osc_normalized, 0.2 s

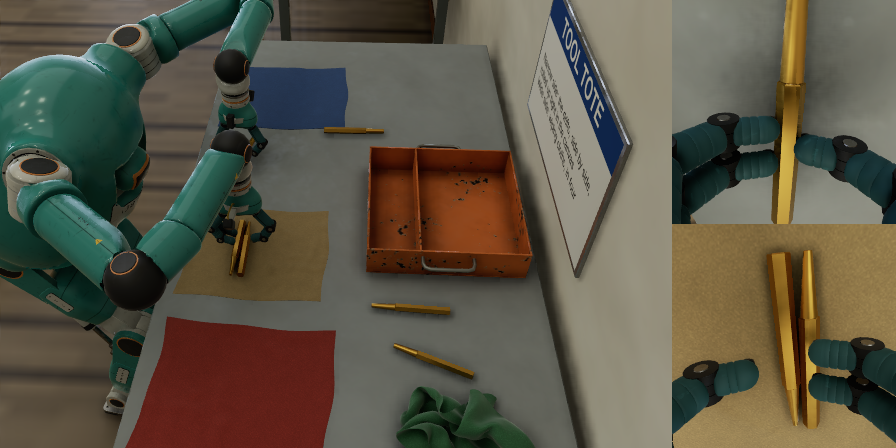R 433 -141 41, 0 0 -100, -100 -8 0, 28, tips 0 -23 130, 12 22 131, -12 22 131. L 358 139 32, 0 0 -100, 98 -19 0, 8, tips 0 15 131, 12 -11 131, -12 -11 131. Base. Camera 760 -1021 1022, -11 69 -71, 99 15 0

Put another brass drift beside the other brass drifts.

[0.110, -0.071, 0.045, 0.000, 0.000, -0.155, 0.55, 0.000, 0.000, 0.000, 0.000, 0.000, 0.000, 0.000, 0.000, 0.000, 0.000, 0.000, 0.000, 0.000, 0.000, 0.000, 1.00, 0.000, 0.000, 0.000, 0.000, 0.000, 0.000, 0.000, 0.000, 0.000, 0.000, 0.000, 0.000]
